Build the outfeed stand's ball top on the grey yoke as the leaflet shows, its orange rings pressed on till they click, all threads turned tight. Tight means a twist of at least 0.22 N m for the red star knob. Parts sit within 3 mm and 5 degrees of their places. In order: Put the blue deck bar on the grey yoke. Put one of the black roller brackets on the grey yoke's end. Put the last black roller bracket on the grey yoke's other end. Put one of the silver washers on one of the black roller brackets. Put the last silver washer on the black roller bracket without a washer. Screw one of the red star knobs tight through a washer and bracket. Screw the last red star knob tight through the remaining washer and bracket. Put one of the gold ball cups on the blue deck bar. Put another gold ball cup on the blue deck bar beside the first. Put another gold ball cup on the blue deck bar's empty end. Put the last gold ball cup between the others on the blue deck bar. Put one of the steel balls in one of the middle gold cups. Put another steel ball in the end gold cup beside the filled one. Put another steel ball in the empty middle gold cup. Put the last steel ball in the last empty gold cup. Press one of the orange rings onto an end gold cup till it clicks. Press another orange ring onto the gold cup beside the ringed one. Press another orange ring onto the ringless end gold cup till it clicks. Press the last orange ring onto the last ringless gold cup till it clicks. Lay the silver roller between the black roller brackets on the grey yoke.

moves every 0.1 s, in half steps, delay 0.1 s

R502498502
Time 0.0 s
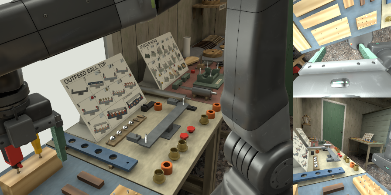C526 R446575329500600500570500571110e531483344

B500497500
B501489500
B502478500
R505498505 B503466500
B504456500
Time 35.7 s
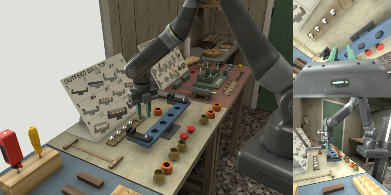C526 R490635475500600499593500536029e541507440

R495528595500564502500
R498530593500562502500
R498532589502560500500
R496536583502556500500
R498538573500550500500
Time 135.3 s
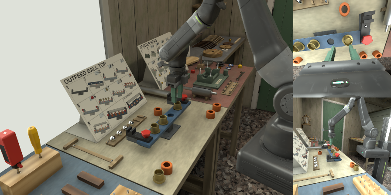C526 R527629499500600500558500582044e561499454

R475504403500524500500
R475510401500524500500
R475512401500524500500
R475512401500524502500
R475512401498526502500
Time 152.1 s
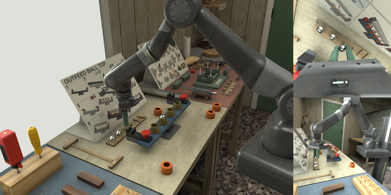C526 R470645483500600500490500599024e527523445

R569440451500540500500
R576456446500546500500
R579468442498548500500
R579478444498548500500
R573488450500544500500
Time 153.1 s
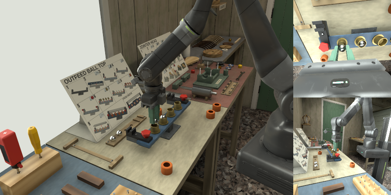C526 R501632460500600500552500585024e549500432

R502514500
R502508500
hold
hold
R502498498500500502511
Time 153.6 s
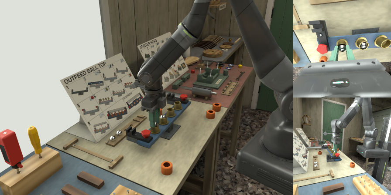C526 R501636461500600500552500586024e546501432

hold
hold
R502498500
hold
hold
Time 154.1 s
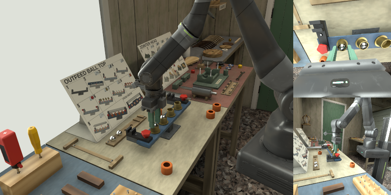C526 R501636460500600499552501586035e546501432

R500496500
R495478503500496500500
R484460507500490500503
R458464516500478500500
R432480525500464500500
R414500532500454500500
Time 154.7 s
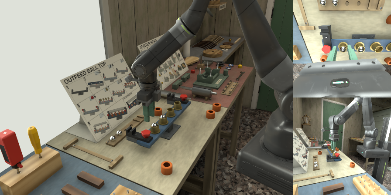C526 R494629463500600499540501591036e548500432

R407518536502450500500
R411532535502452500500
R418540532500456500500
R429550527500462502500
R445560521500470502500
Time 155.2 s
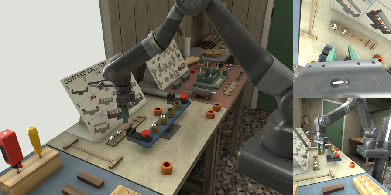C526 R469637472501600500497500600038e532515438

R467556514502482502500
R486546507502490502500
R498524502
hold
R502498498
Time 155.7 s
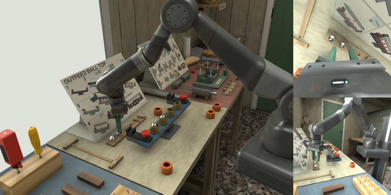C526 R462649475500600500484500599038e523527441

hold
R502500500
R502510500
R502520500
R502524498
R502522498
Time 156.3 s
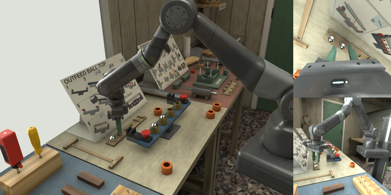C526 R462651475500600500485500599038e522529441

hold
R502502500
hold
R502498500500500500477
hold
hold
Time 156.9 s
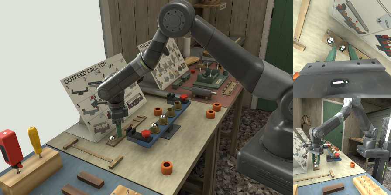C526 R462654474500600500485500599038e520531441

hold
hold
hold
R508486502500502500500
R514464503500504500500
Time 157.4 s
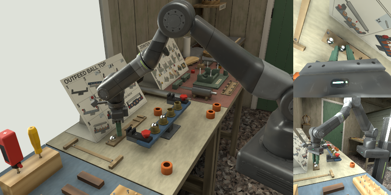C526 R462654474500600500485500599024e520531441

R533444509500510500500
R560434516500520500500
R581436522500528500500
R593446527498532500500
R598458528498534500500
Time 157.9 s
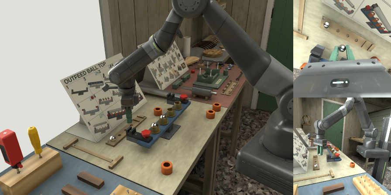C526 R477639479500600500502500600024e531518442

R602464529500534500500
R602468529500534498500
R600472528500536498500
R598478528500534498500
R595484525500532500500
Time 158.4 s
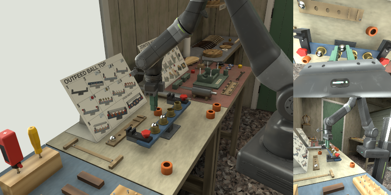C526 R504631487499600500535500594024e548504446

R579496522500528500500
R556510515500520498500
R533518509500510498500
R514520503500504500500
R504518499
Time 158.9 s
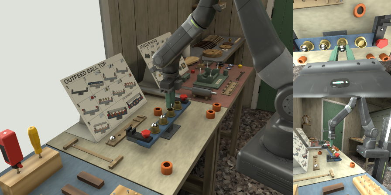C526 R519632491500600500552500586024e556500449

R500516498
R500512498
hold
hold
hold
R502498498500500500511
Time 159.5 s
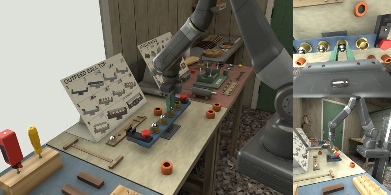C526 R519636491500600500552501585024e554501451

hold
hold
hold
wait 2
R498488500
R496470497
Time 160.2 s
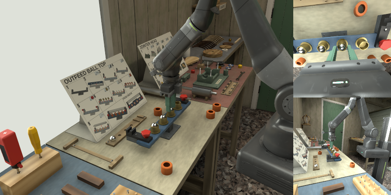C526 R519636491500600500552500586035e554501451

R478466489500500500503
R449476478
R425492469
R412504462
R406514459
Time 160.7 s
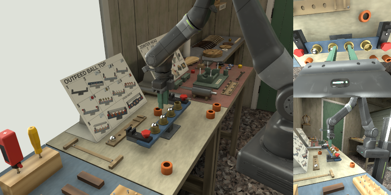C526 R509630487500600500552500586036e553501446

R404520458
R404524458
R406524459
R408526461
R412526462
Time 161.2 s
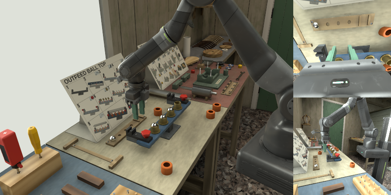C526 R482636476500600500552500585038e537511440

R415530465
R421534466
R436536473
R457536481
R478526489
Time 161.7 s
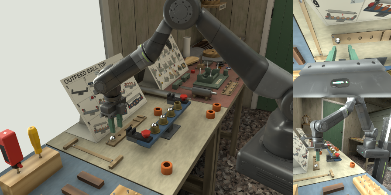C526 R460645466501600500552500585038e523526436

hold
R502498500
R504498501
hold
R502504500
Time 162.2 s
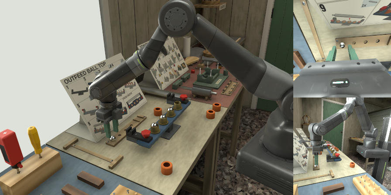C526 R457649465500600500552500586038e520529435

R502516500
R502522500
R504524501
R504516501
R502506500
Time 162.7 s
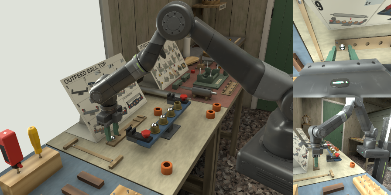C526 R457653465500600499552500586038e518532436

hold
hold
R502498500500500500477
hold
hold
hold
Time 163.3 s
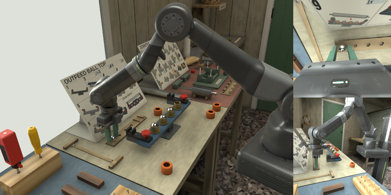C526 R456654465500600500552500586025e518532436

hold
hold
R510488502
R521470508
R538454522
R562450535
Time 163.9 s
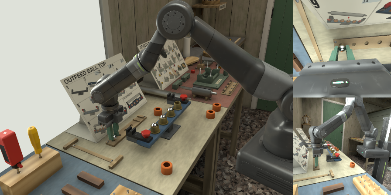C526 R458652466500600500552500585024e520530436

R579452544
R588460548
R590466549
R590470549
R592472551
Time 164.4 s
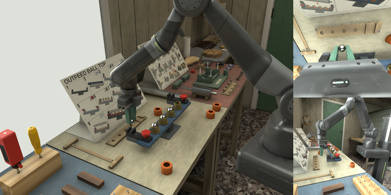C526 R479640478500600499552501586024e533515442

R592472551
R592472551
R592474551
R590476549
R588476548
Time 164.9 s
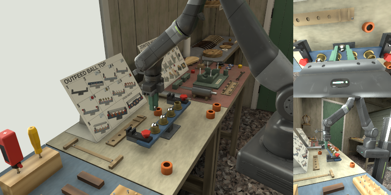C526 R503633492500600499552501586024e548505450

R586480548
R583486545
R570498539
R550512526
R528520514
